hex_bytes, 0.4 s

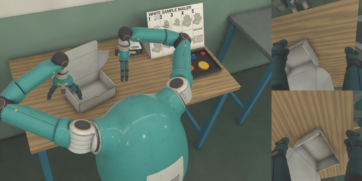R 35 1121 1143, 0 100 -1, 16 -1 -99, 126, tips 0 -75 146, 12 74 147, -12 74 147. L -237 1122 927, 1 100 -1, -99 0 -15, 126, tips 0 76 146, 12 -74 147, -12 -74 147. Base. Camera 2123, 7 75 66, 100 -10 0

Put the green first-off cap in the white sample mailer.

80080080080080080000080080080080080080080080080080080080080080080000080080080080080080080080080081B70982A
